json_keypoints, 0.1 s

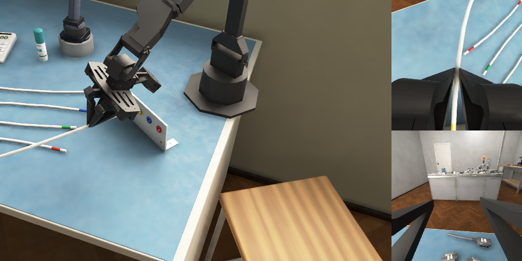R 346 -471 1017, 100 4 -8, 4 -100 3, 66. L 387 233 840, 22 -39 -89, -62 -77 18, 6. Camera 943 528 1407, -73 -10 -68, -23 97 10
{"right": {"points": [226.3, -476.5, 1025.8, 343.9, -428.5, 1015.5, 347.7, -514.4, 1018.1]}, "left": {"points": [360.6, 279.7, 946.7, 379.4, 222.8, 841.9, 395.3, 242.6, 837.2]}}

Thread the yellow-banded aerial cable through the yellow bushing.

{"right": {"points": [226.2, -476.5, 1025.9, 343.9, -428.5, 1015.7, 347.7, -514.4, 1018.3]}, "left": {"points": [349.9, 274.3, 944.9, 371.7, 219.4, 840.0, 383.3, 235.2, 836.0]}}
